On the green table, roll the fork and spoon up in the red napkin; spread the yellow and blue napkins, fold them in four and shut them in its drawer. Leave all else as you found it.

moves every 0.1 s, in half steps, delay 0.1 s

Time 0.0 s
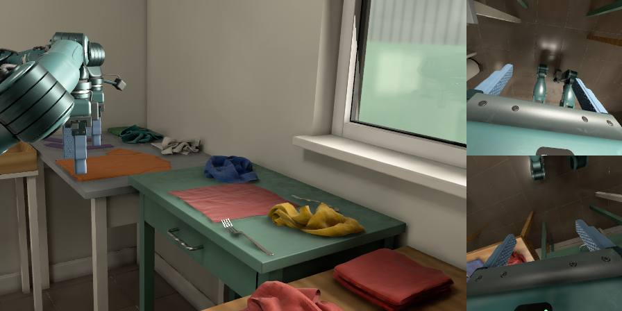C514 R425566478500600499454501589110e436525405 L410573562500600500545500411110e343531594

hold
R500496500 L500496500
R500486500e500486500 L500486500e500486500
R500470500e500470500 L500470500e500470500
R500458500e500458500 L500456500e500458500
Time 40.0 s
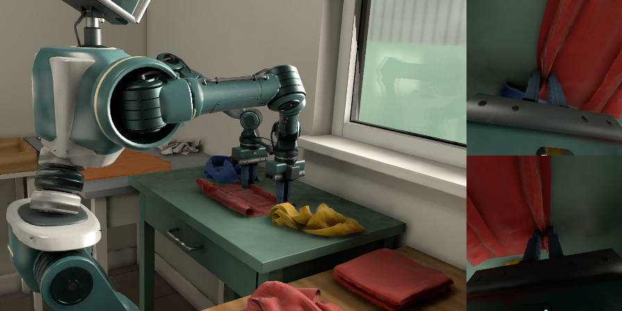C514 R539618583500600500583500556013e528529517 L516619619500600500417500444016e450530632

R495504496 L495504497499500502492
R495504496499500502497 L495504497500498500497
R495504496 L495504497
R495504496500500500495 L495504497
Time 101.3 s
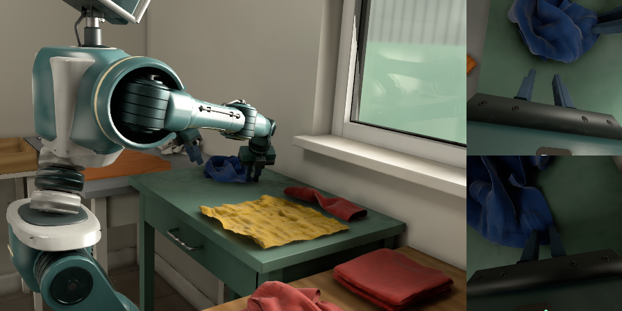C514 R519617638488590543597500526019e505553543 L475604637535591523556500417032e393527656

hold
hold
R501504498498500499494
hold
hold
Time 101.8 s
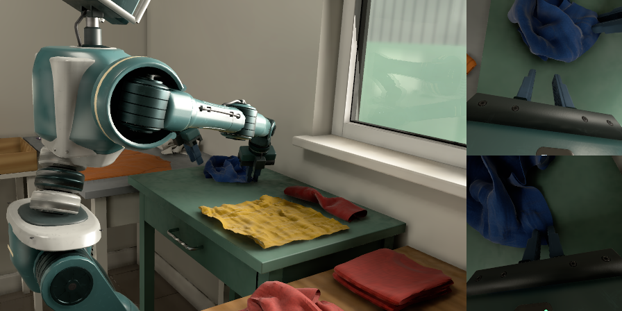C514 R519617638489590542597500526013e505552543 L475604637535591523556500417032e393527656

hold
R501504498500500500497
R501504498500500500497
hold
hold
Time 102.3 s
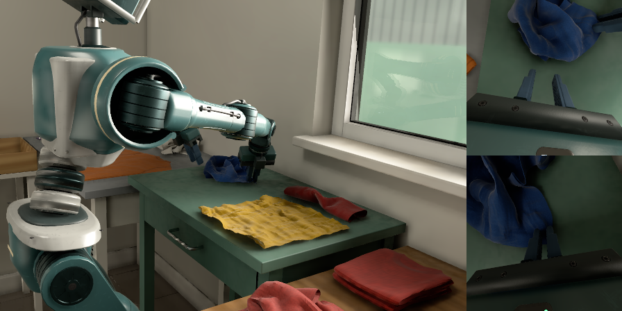C514 R519617638489590543596500526010e505553543 L475604637535591523556500417032e393527656

R501504498500500500496
hold
R501504498498500499505
hold
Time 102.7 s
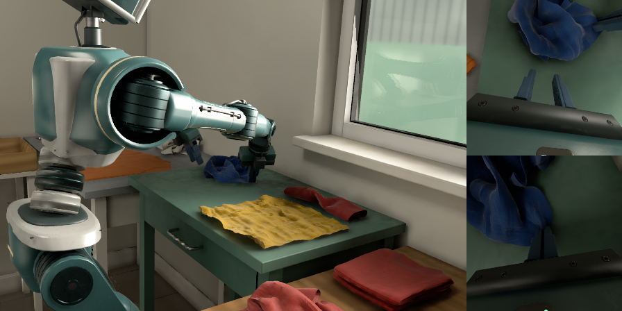C514 R519617637489590543596500526004e505552543 L475604637535591523556500417032e393527656

R500504500499500502495
R500504500499500502500
hold
hold
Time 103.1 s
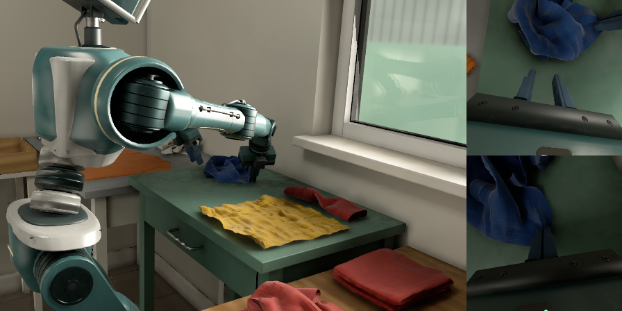C514 R519617638488590543596500526002e505553544 L475604637535591523556500417032e393527656

hold
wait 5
R500492496 L499488502499498502500
R502482490 L498476504498498504500
R504474486 L499470506496500505500
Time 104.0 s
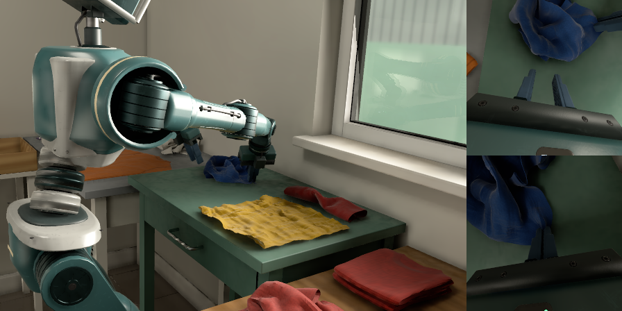C514 R519615637488590542596500526002e507551542 L475602637534591523556500417032e392526656

R503472484 L498472508e493482497
R504470482 L499474511498500504500
R506470478 L499474513497502505500
R508468477494498495500 L502474514497506505500
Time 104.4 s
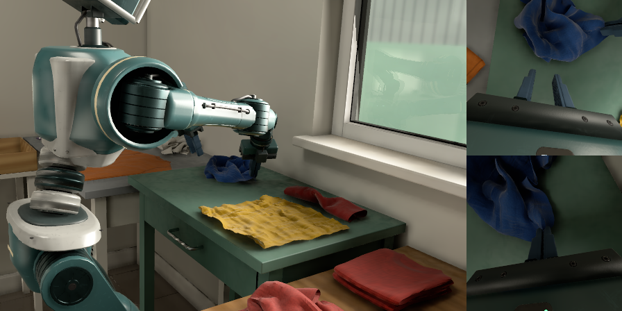C514 R520610633489590542596500526002e512549538 L475597639531592521556500417032e391524655

R510468474488494488500 L505474518499510506500
R510468469486492487500 L508476521500512509500
R512468464484494486500 L512474527500514509500
R513466462484494486500 L516474532498514508500
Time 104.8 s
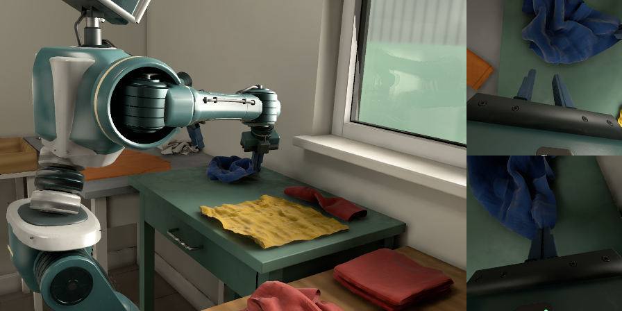C514 R522603626495594533595494531002e517541534 L476591644527594518548503413032e391521655

R514464460484494486500 L518476537499514506500
R516466455484492486500 L523476541501514507500
R517464453486492487500 L526476543500514509500
R518462451486494487500 L527478546500512509500
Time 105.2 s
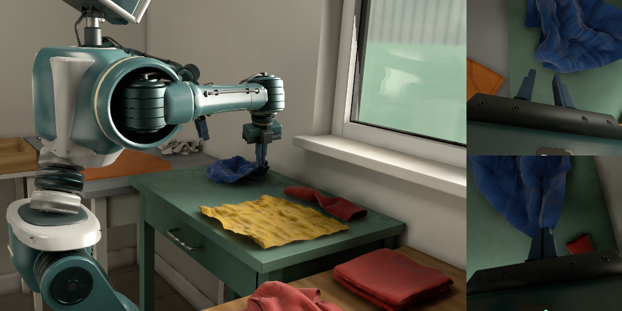C514 R525596619503597524593488536002e519535531 L480586651524596516540505408032e393520655

R516464450486494487500e513456477 L526480545501512507500e530486496
R509478467491496491500 L517488530
hold
R500500500 L501500503500500500500
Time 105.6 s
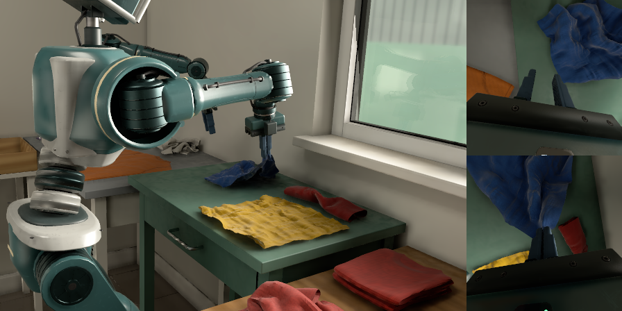C514 R528590610509598517591484540002e522527526 L485583658521597514534506406032e398518654

hold
L500500500
hold
hold
L499508493500514504500
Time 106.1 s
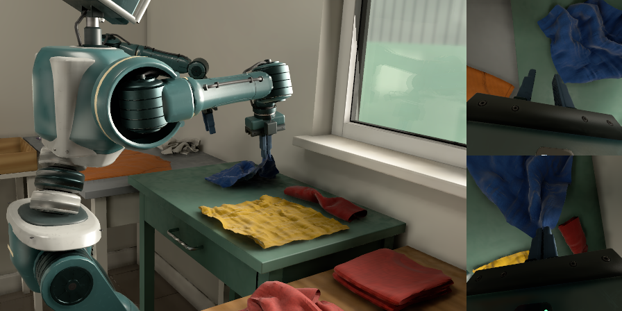C514 R528590611509598517591485540002e522527526 L485583658521597514534506406032e398518654

L497516483501526507500
L497522479500532509500
L497522479500532509500
L498522479499532511500
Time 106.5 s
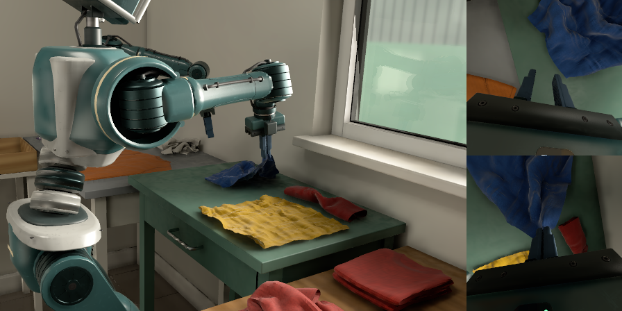C514 R528590611509598517591485540002e522527526 L484587655518598511513508401032e400519654

L498522479499530511500
L498522479500530509500
L500520480500532509500
L500522480500532509500e519500498
